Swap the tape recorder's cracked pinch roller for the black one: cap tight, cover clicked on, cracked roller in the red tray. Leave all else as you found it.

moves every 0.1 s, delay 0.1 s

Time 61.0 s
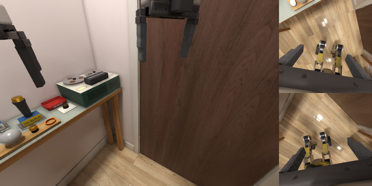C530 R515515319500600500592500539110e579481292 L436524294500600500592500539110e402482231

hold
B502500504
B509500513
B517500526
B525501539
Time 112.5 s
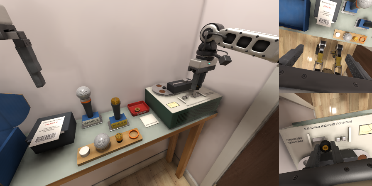C530 R566559360500600500410500456027e604518301 L436524294500600500592500539110e402482231

hold
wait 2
R500500500
hold
R500501499
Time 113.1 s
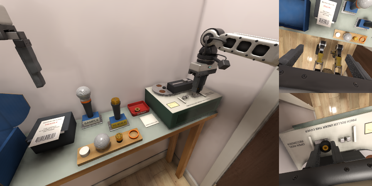C530 R567561361500600500409500459027e604519301 L436524294500600500592500539110e402483231

R500503499
R500504499
R500505500
R500506500
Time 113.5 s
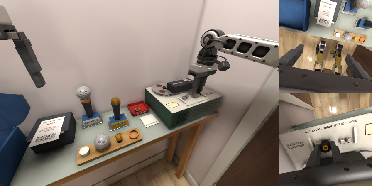C530 R567562360500600500409500459027e605519300 L436524294500600500592500539110e402482231

R500506500
R500506500
R500506500
R500508500
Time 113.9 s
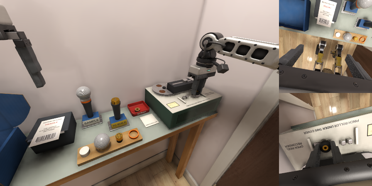C530 R567564361500600500409500459027e605520301 L436524294500600500592500539110e402483232

R500510500
R500501501500500500500
R500501500
R500500500
hold
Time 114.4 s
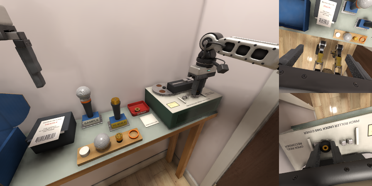C530 R567564360500600500409500459027e605520300 L436524294500600500592500539110e402482231

hold
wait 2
R500502499
R500504499
R500505500
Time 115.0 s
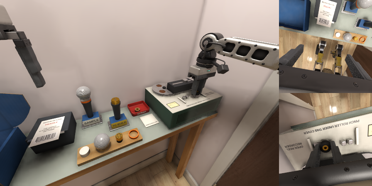C530 R567565360500600501409501459027e605521300 L436524294500600500592500539110e402482231

R500506500499500500500
R500506500
R500505500
hold
